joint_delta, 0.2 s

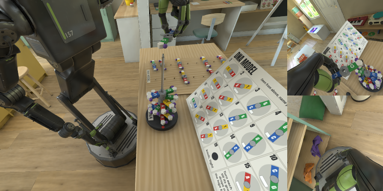R joints -34 18 -16 75 69 -20 39, 121 -144 545, 10 87 -48, 43 -47 -77, 96, tips 15 -12 123, 21 106 124, 4 106 125, -13 107 122, -28 104 102. L joints 114 37 -94 118 76 -82 86, 456 81 1145, 0 -8 -100, -100 -3 0, 11, tips 16 -36 123, 23 -61 125, 6 -62 124, -11 -43 56, -22 -42 51. Torso joints 461. Base. Camera 620 -331 1307, -41 57 -71, 85 52 -8

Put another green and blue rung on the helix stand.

R500500500500500500500500 L483439508432492523464489t502484494i499509497m499507497r500500500l501500501 B500500500
